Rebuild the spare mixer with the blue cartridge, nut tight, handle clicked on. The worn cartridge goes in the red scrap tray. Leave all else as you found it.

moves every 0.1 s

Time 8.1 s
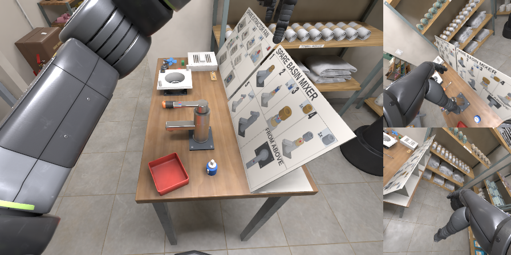C547 R620529283498600500522500598096t515488623i523606624m506606625r490540566l479539560e626524196 L538532348500600500478500402096t515512623i523394624m506394625r490460566l479461561e467527321 E513546

R502511500502501504500e504514498 Ll500500499
R501514501502501505500e505517498
R499517502501501506500e507520501
R497520505501500507500e508523505
R493522509502499508500e509528508
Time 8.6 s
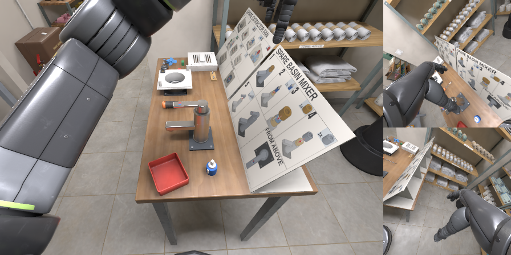C547 R620537285487599503523500597096t515488623i523606624m506606625r490540566l479539560e630534196 L538532348500600500478500402096t515512623i523394624m506394625r490460566l479461560e467527321 E513546

R489522512502497508500e509528512
R484521516502496508500e509526518
R477520519501495507500e509526523
R471518521501493505500e508524529
R466516523501492504500e507521533 Le500499499
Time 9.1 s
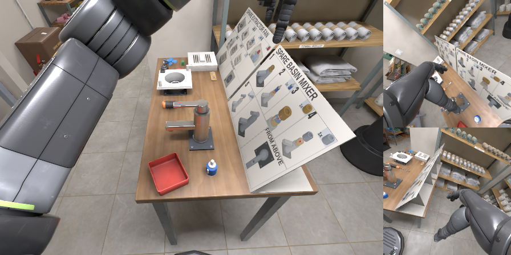C547 R609547293474597504515500599096t515488623i523606624m506606625r490540566l479539560e635549207 L538532348500600500478500402096t515512623i523394624m506394625r490460566l479461560e467527321 E513546

R461512524501491503500e505515536
R456507524501489501500e504507539
R453506522501489499500e501502540
R453503518501489497500e499496539
R452501515501489495500e497490538
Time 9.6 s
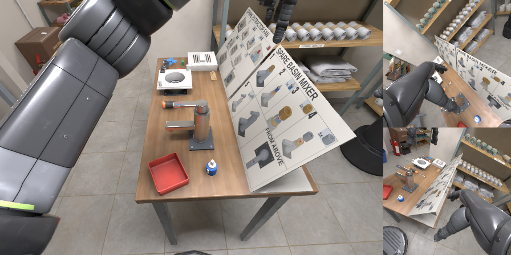C547 R584551305475597500493499600096t515488623i523606624m506606625r490540566l479539560e636553228 L538532348500600500478500402096t515512623i523394624m506394625r490460566l479461560e467527320 E513546

R454500511501490494500e495486536
R457501508501491493500e494484532
R461501505501492492500e493481529
R466500503502493491500e491480524
R471501501502494492500e492481519
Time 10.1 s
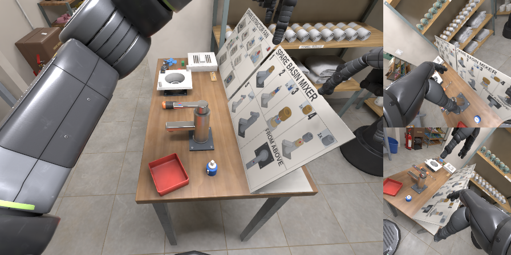C547 R564552309490599499477499597096t515488623i523606624m506606625r490540566l479539560e632543246 L538532348500600500478500402096t515512623i523394624m506394625r490460566l479461560e467527320 E513546

R476502500501495493500e493483515
R481501499501496494500e493484512
R486501499501497495500e494489510
R491501499501498496500e496492506
R495501499e498495502
